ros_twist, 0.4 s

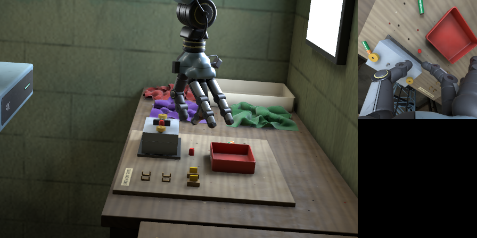R 581 299 925, 2 1 -100, 58 -81 0, 24, tips 0 -25 176, 30 124 157, 0 22 178, -30 124 157. Camera 444 -1261 1326, 7 96 -26, 100 -5 7

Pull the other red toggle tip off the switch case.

twist: {linear: {x: -0.145, y: 0.028, z: 0.040}, angular: {x: -0.02, y: 0.00, z: 1.63}}
gripper: {position: 0.024}
thumb: {thumb_x: 0.000, thumb_y: 0.000, thumb_z: 0.000}
index: {index_x: 0.000, index_y: 0.000, index_z: 0.000}
middle: {middle_x: 0.000, middle_y: 0.000, middle_z: 0.000}
ring: {ring_x: 0.000, ring_y: 0.000, ring_z: 0.000}
